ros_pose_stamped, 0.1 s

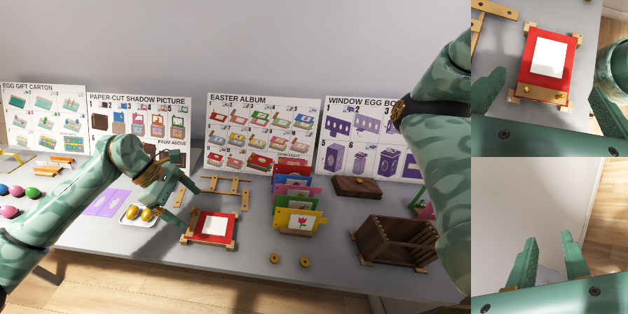R 74 -397 497, -75 -21 -63, 1 95 -32, 28. L 490 -28 106, -31 -51 -80, -87 50 1, 100. Base. Head -22 39. Camera 178 -33 507, 72 -29 -63, -38 -93 0
right_pose: {position: {x: 0.0740, y: -0.3974, z: 0.4968}, orientation: {x: -0.072, y: -0.899, z: 0.147, w: 0.405}}
right_gripper: {position: 0.0284}
left_pose: {position: {x: 0.4895, y: -0.0279, z: 0.1058}, orientation: {x: 0.477, y: -0.820, z: 0.152, w: 0.277}}
left_gripper: {position: 0.1001}
base: {forward: 0.0000, left: 0.0000, turn_left: 0.000}
head: {pan: -0.388, tilt: 0.680}

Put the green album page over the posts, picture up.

right_pose: {position: {x: 0.0924, y: -0.3315, z: 0.5016}, orientation: {x: -0.280, y: -0.805, z: 0.096, w: 0.514}}
left_pose: {position: {x: 0.4892, y: -0.0279, z: 0.1058}, orientation: {x: 0.478, y: -0.820, z: 0.152, w: 0.277}}
head: {pan: -0.387, tilt: 0.680}
